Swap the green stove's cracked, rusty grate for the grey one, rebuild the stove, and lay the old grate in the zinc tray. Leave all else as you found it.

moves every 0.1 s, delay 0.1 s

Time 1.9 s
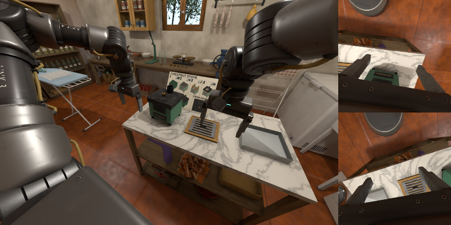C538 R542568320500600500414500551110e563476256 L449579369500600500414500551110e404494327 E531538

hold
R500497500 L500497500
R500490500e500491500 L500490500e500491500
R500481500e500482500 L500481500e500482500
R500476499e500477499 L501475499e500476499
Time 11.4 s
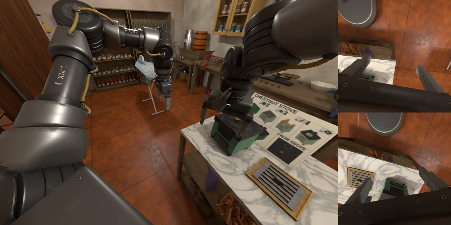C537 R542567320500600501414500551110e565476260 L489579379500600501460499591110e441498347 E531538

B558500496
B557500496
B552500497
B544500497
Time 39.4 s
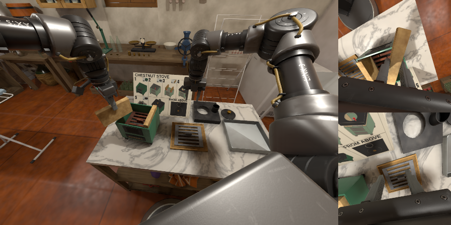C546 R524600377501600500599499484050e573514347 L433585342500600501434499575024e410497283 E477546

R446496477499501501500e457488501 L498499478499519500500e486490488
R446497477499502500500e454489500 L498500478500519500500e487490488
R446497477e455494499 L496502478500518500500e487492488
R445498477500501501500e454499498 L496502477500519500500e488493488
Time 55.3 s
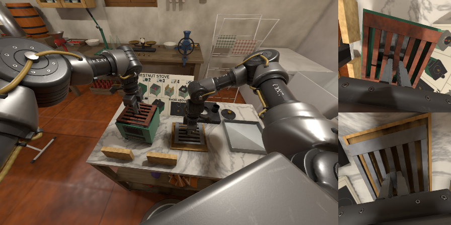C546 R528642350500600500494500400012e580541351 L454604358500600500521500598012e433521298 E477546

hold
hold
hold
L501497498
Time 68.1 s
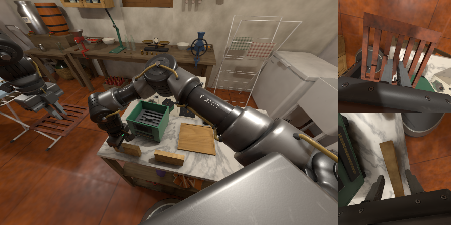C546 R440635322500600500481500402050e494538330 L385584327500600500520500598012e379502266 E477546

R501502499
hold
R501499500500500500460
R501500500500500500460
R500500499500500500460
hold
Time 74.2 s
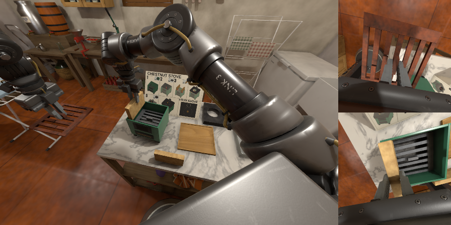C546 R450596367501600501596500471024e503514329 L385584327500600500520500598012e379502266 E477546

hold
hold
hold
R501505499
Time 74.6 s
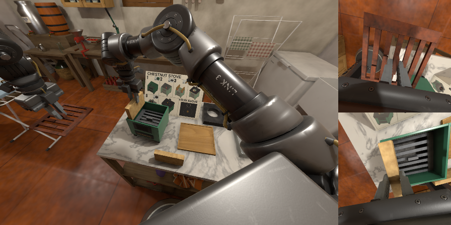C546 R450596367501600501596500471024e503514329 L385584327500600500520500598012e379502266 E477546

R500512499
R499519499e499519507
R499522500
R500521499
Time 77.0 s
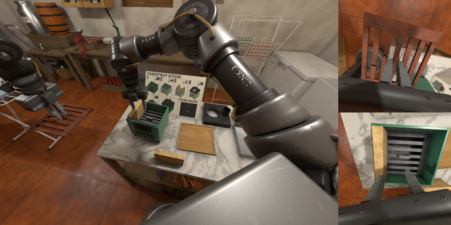C546 R459600356500600502600500504050e515511336 L385584327500600500521500598012e379502266 E477546

R532500460499467499500e530481502
R532502460499467499500e528485502
R533505460499468500500e525489502
R534508460499468500500
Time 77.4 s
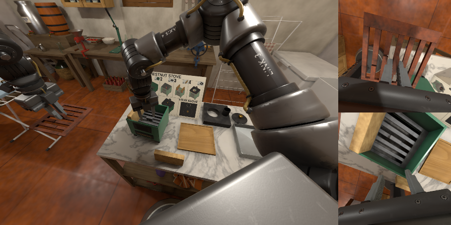C546 R475600338500600502584499553050e531501338 L385584327500600500520500598012e379502266 E477546

R533511460499468500500
R533515459499467499500
R531519461499469499500
R530524463499470499500e499508505
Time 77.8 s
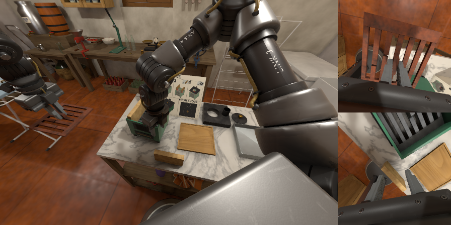C546 R486605324500600501556499583050e535500339 L385584327500600500520500598012e379502266 E477546

R527530467499473500500
R522535473499478500500
R516536481499485500500
R509530490500492500500
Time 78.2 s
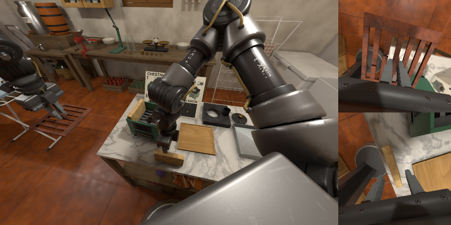C546 R497620311500600500521500598050e531511343 L385584327500600500520500598012e379502266 E477546

R504519496
hold
hold
hold
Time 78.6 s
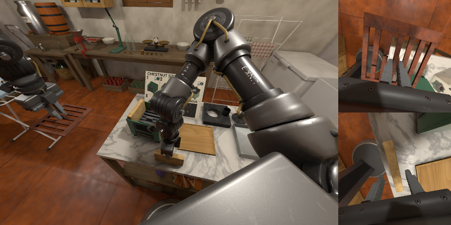C546 R498625310500600500519500598050e530516344 L385584327500600500520500598012e379502266 E477546

R500507500
R500514500
R500520500e492517503
R500521500
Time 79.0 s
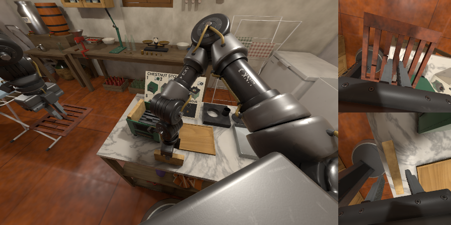C546 R498630310500600500519500598050e528520345 L385584327500600500520500598012e379502266 E477546

R501519499
R501513499500500500500
R501507499
hold
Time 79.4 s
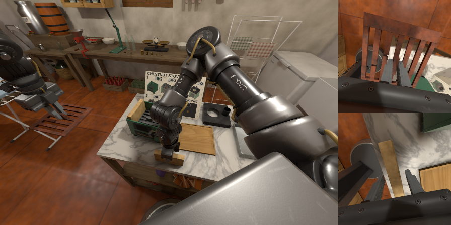C546 R498636310500600500519500598050e526526347 L385584327500600500520500598012e379502266 E477546

hold
R501500499500500500460
R501500499500500500460
R501499499500500500460
R500499499500500500463
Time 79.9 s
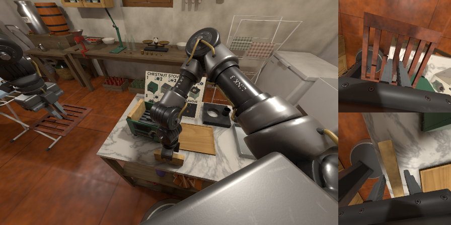C546 R498636310500600500519500598037e526526347 L385584327500600500520500598012e379502266 E477546

hold
hold
hold
hold
R500490499
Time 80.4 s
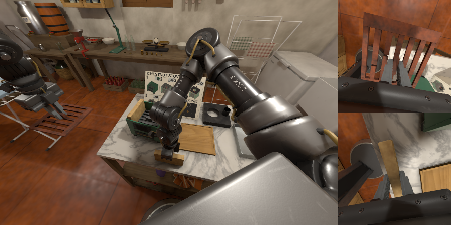C546 R498636310500600500519500598024e526526346 L385584327500600500520500598012e379502266 E477546

R500478499
R501462500
R501449501501499500500e516452487
R500443503501496501500e522448483
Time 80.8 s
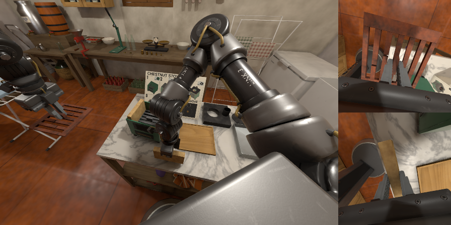C546 R498626310500600500519500598024e528519345 L385584327500600500520500598012e379502266 E477546

R498443506500493501500e528450482
R497446512500489500500e531457483
R496451518500485500500e529466484
R495460520500482500500e524476488
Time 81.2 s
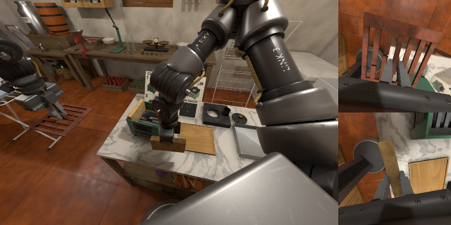C546 R497604314501600500507500600024e539499339 L385584327500600500520500598012e379502266 E477546

R494469520500482501500e518484491
R494477520501482501500e512489493
R494481521501482501500e508492494
R495485521500481500500e505495497
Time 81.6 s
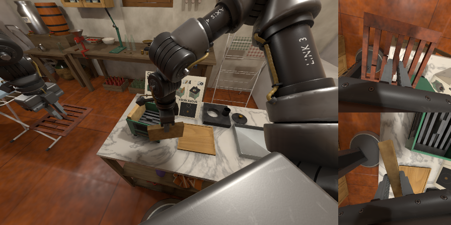C546 R494592322500600500480500598024e547491335 L385584327500600500520500598012e379502266 E477546

R495487521500481500500e503497498
R495490520501481500500e501498498
R495492520501482501500e499499498
R495494520500482500500e497499499
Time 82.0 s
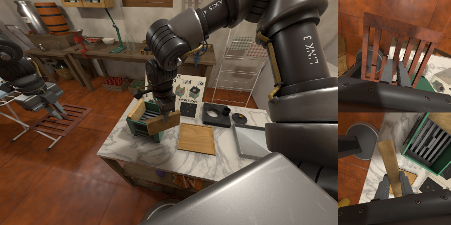C546 R492588332500600500451500587024e548489334 L385584327500600500520500598012e379502266 E477546

R495495520500482500500e496500500
R495497519500481500500e494501500
R494498519501481501500e494501500
R495499520501482500500e493501500
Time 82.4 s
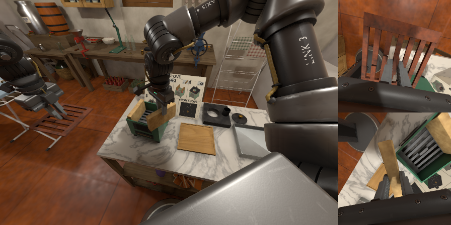C546 R489587340500600500432500573024e547490334 L385584327500600500520500598012e379502266 E477546

R495499520500482500500e492502500
R495500520500481500500
R494501520501481501500e493507504
R495502519501482500500e494511507
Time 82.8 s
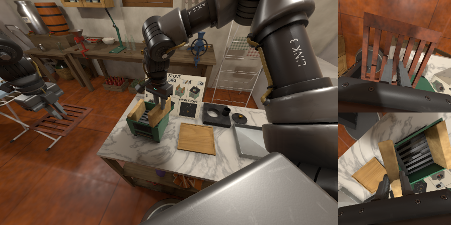C546 R486588350500600500413500549024e543492335 L385584327500600500520500598012e379502266 E477546

R496503518500483500500e493510506
R496502514500487500500e493506503
R498501510500491500500e494503501
R500499504501495500500e497500499
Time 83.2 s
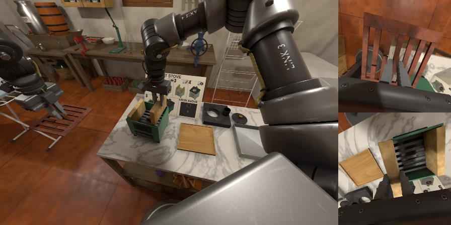C546 R484590356500600500405500531024e540495337 L385584327500600500520500598012e379502266 E477546

Re499499499
hold
hold
hold
hold
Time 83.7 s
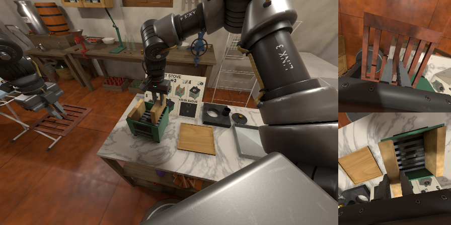C546 R484590357500600501405500530024e540495337 L385584327500600500520500598012e379502266 E477546

hold
R500497498
hold
R501498498
R501498498
hold
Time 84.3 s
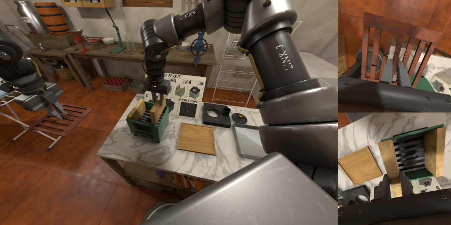C546 R484590357500600501405500530024e540495337 L385584327500600500520500598012e379502266 E477546

hold
R502502499499500501500
R503508499498500501500
R502511499
R501511499
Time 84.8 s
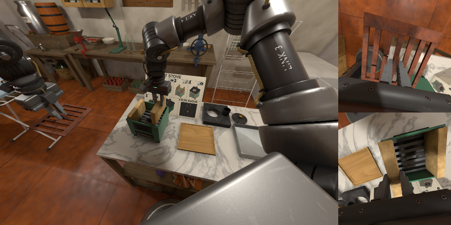C546 R485592357500600499405500530024e541497338 L385584327500600500520500598012e379502266 E477546

hold
R501500498
hold
hold
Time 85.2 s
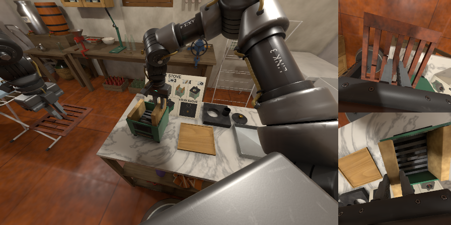C546 R485596357499600499405500530024e540499339 L385584327500600500520500598012e379502266 E477546

hold
R501505499
R502513499
R503520498
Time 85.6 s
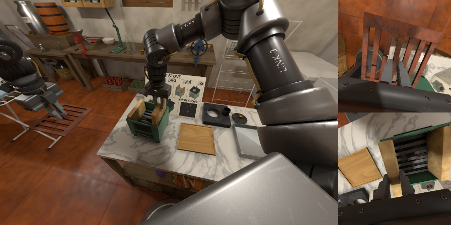C546 R485597357499600499405500530024e540500339 L385584327500600500520500598012e379502266 E477546

R503521498
R502520498
R502516498
R502512498
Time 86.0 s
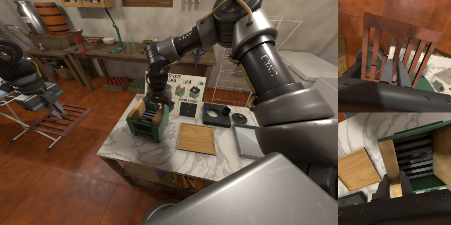C546 R485607356499600499405500530024e539507343 L385584327500600500520500598012e379502266 E477546

R501508499
hold
hold
R501499499
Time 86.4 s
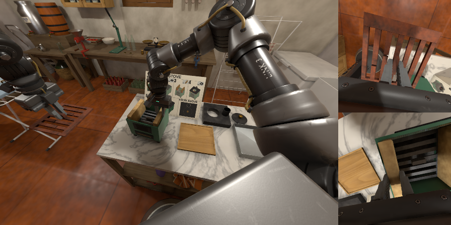C546 R485611357500600499405500530024e538508344 L385584327500600500520500598012e379502266 E477546

hold
hold
R501501499499500500526
hold
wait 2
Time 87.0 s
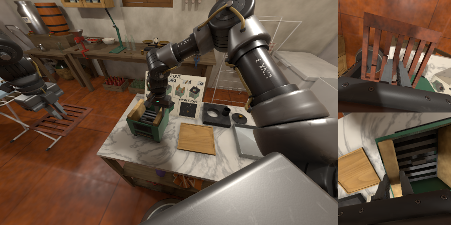C546 R485611357500600499405500530024e538508344 L385584327500600500520500598012e379502266 E477546

hold
hold
hold
hold
hold
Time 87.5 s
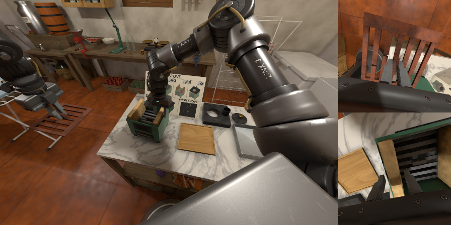C546 R486611356500600499405500530050e538509344 L385584327500600500520500598012e379502266 E477546

hold
R501494499
R501485499
R508478501500506500526
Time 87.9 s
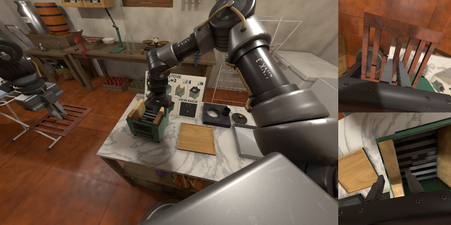C546 R486608356500600498405500530050e539507343 L385584327500600500520500598012e379502266 E477546

R521475505500516500500
R534477509500525500500e539495502
R542484512500531500500e545500504
R545491513500533500500e544501502
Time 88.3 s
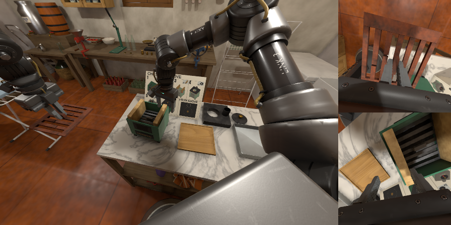C546 R498600360499600499419500558076e553504344 L385584327500600500520500598012e379502266 E478546

R544494513500533500500e544507502
R544495512499533500500e544513503
R545496513499534500500
R544497513500533500500
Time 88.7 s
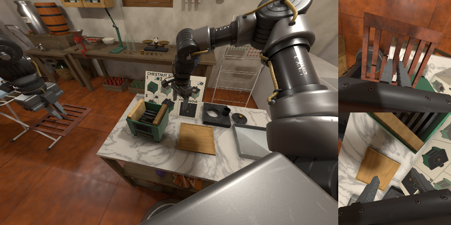C546 R513598365498600498450500587076e567507345 L385584327500600500520500598012e379502266 E477546

R545499513500534499500
R544500513500534499500
R544501513500533499500e531506492
R545501513500533500500e530503490
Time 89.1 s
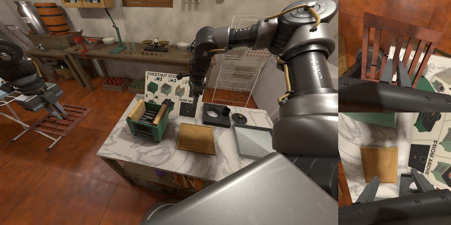C546 R531598371498600499497501600076e583511343 L385584327500600500520500598012e379502266 E477546

R545501512500533500500
R544503512500533500500
R544505512500533499500
R545506513500534499500
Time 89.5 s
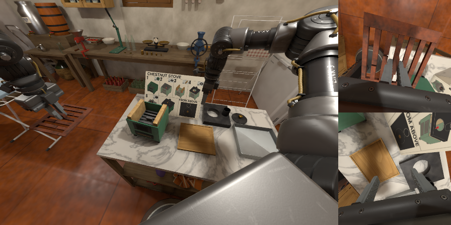C546 R550599377498600500544501590076e595513340 L385584327500600500520500598012e379502266 E477546

R544507513500534499500
R545509513500534499500
R545510513500533499500e516510493
R545513512500533500500
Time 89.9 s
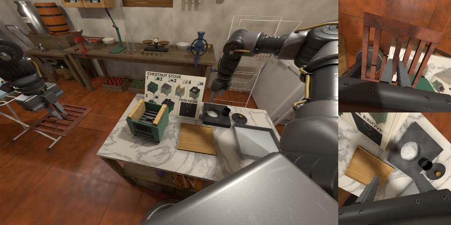C546 R570603384499600500585501553076e606520336 L385584327500600500520500598012e379502266 E477546

R544515513500533500500
R544520513500533499500
R544526513500533499500
R540533511500530499500
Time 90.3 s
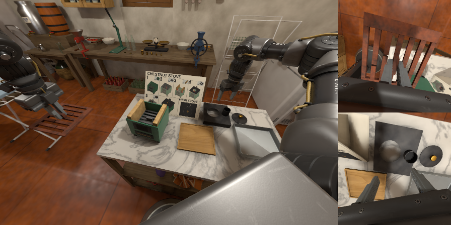C546 R589611390499600500600501507076e611527335 L385583327500600500520500598012e379502266 E477546

R533538509500524499500
R523537506500517499500
R512531503501509500500e502523503
R503520501501503500500
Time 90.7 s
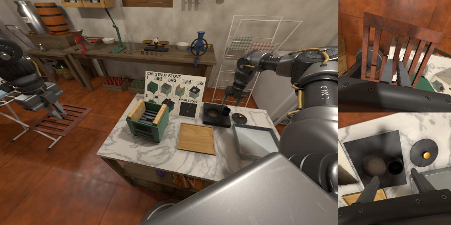C546 R598625393500600499598500482076e611534336 L385583327500600500520500598012e379502266 E477546

R501509499
hold
hold
hold
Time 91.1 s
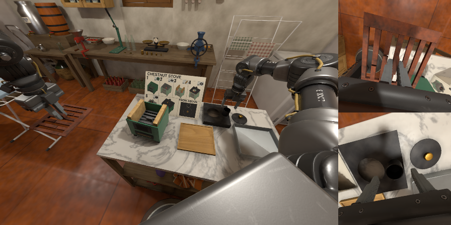C546 R599629393500600500598500481076e612538337 L385584327500600500520500598012e379502266 E477546

hold
R501500500
R501505500
R500514499
R500524498
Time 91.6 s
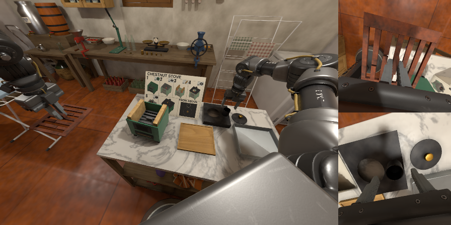C546 R599631393500600500598500481076e611540337 L385584327500600500520500598012e379502266 E477546

R501531499e498521503
R501530500
R501524500
R500514499
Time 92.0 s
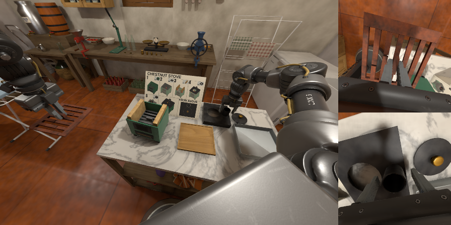C546 R599643393500600500598500481076e610547338 L385584327500600500521500598012e379502266 E477546

hold
hold
hold
R500500500500500500460
